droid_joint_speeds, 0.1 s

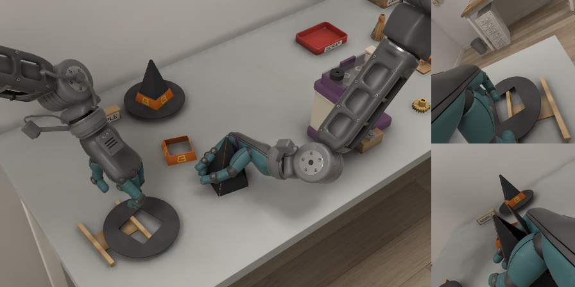R joints -13 20 -86 61 63 56 31, 62 36 37, 16 90 -42, 98 -18 0, 14, tips 15 19 124, 21 48 125, 4 48 126, -12 86 121. L joints 10 55 -87 106 -116 52 76, 41 208 56, -1 0 -100, 87 48 -1, 31, tips 15 -14 110, 16 -79 110, 6 -43 74, -10 -40 66. Torso joints 701. Base. Camera -629 335 826, 65 -31 -69, -43 -90 0

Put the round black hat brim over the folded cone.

[0.00, -0.01, 0.00, 0.00, 0.00, 0.00, 0.00, 0.88, 0.000, 0.000, 0.000, 0.000, 0.000, 0.000, 0.000, 0.000, 0.000, 0.000, 0.000, 0.000, -0.03, -0.15, 0.00, -0.30, 0.07, -0.08, -0.16, 0.69, 0.001, 0.036, -0.002, 0.002, -0.034, -0.006, 0.000, 0.000, 0.000, 0.000, 0.010, 0.000, 0.000, 0.000, 0.000, 0.00]
